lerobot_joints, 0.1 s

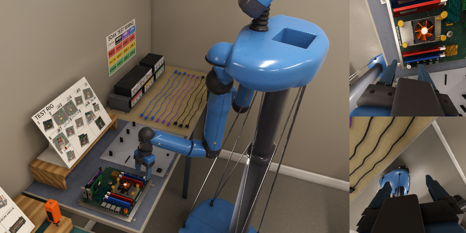R joints 35 0 114 0 -113 -18, 360 -411 96, 0 0 -100, -29 -96 0, 94. L joints 39 -7 120 -4 -109 42, 315 429 95, 2 11 -99, 99 -12 1, 57. Torso joints 831. Base. Camera -344 1247 1178, 42 -70 -58, -83 -55 5
{"right_j1.pos": 35.1, "right_j2.pos": -0.3, "right_j3.pos": 113.8, "right_j4.pos": 0.3, "right_j5.pos": -113.4, "right_j6.pos": -18.0, "right_grip.pos": 100, "left_j1.pos": 39.5, "left_j2.pos": -7.0, "left_j3.pos": 120.5, "left_j4.pos": -4.1, "left_j5.pos": -108.7, "left_j6.pos": 42.4, "left_grip.pos": 61, "t1.pos": 831.4, "forward.pos": 0.0, "left.pos": 0.0, "turn_left.pos": 0.0}

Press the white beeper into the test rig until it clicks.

{"right_j1.pos": 35.1, "right_j2.pos": -0.4, "right_j3.pos": 113.8, "right_j4.pos": 0.3, "right_j5.pos": -113.4, "right_j6.pos": -18.0, "right_grip.pos": 100, "left_j1.pos": 42.6, "left_j2.pos": -8.2, "left_j3.pos": 123.7, "left_j4.pos": -4.3, "left_j5.pos": -105.4, "left_j6.pos": 22.6, "left_grip.pos": 87, "t1.pos": 831.4, "forward.pos": 0.0, "left.pos": -0.1, "turn_left.pos": 0.0}
